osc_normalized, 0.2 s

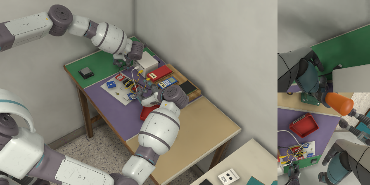R 678 -27 212, 22 97 -6, -65 10 -75, 12, tips 21 35 153, 23 81 155, 9 54 93. L 785 337 6, 3 7 -100, 37 -93 -5, 8, tips 24 -38 133, 26 -78 135, 9 -54 93. Base. Camera 87 -815 1234, 40 55 -74, 82 -58 1

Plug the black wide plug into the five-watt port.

[0.000, 0.000, 0.000, 0.000, 0.000, 0.000, 0.79, 0.000, 0.000, 0.000, 0.000, 0.000, 0.000, 0.000, 0.000, 0.000, 0.038, 0.006, -0.015, 0.013, -0.007, 0.110, 0.87, 0.000, 0.000, 0.000, 0.000, 0.000, 0.000, 0.000, 0.000, 0.000, 0.000, 0.000, 0.000]
